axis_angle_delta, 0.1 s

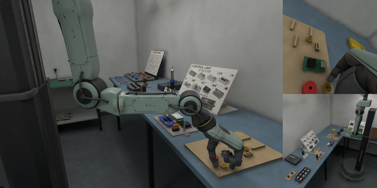R 519 -194 830, 0 0 -100, 90 -44 0, 19, tips 20 30 148, 20 83 150, 8 52 90, -14 48 80. Base. Camera 121 -662 1255, 22 93 -27, 97 -25 -5

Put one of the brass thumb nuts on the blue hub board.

position: 0.0 0.0 -0.1; rotation: 0.38 0.84 -0.39 0.1; gripper: 1.4; thumb: 0.0 0.4 0.1; index: 0.1 -0.6 0.0; middle: 0.0 0.0 0.0; ring: 0.0 0.0 -0.1
